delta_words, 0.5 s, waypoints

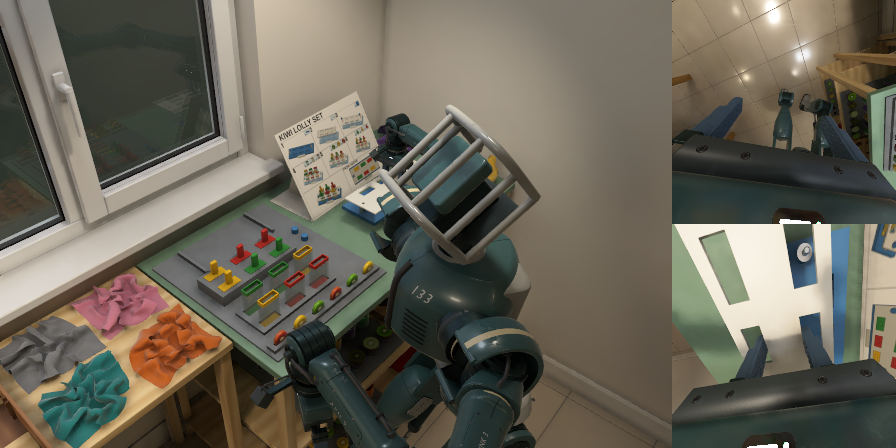R 188 1034 1597, -1 100 0, -75 -1 66, 47. L -35 886 600, 0 100 0, -24 0 97, 110. Base. Camera 1136, 0 60 80, 100 0 0

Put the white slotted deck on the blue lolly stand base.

R right 56 down 19 away 37 cw 1 close 10 L right 0 B500500500
